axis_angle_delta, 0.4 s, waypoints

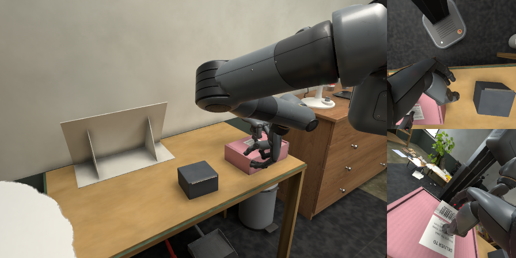R 408 -279 109, -23 8 -97, -91 34 25, 52, tips 17 16 123, 27 85 125, 6 85 125, -13 41 59. L 378 -70 143, 82 14 -55, 54 9 83, 28, tips 17 -24 124, 26 -69 125, 6 -69 124, -13 -40 67. Base. Camera 135 641 592, 51 -75 -41, -83 -55 -3

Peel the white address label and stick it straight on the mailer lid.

right position: 0.5 -0.2 -0.2; rotation: 0.00 -0.02 -1.00 2.3; gripper: 6.0; thumb: 0.0 -0.6 0.0; index: 0.0 0.0 0.0; middle: 0.0 0.0 0.0; ring: 0.0 0.0 0.4
left position: 0.0 0.0 0.0; gripper: 2.8; thumb: 0.0 0.0 0.0; index: 0.0 0.0 0.0; middle: 0.0 0.1 0.0; ring: 0.0 0.0 0.0
base: 0.0 0.0 0.0
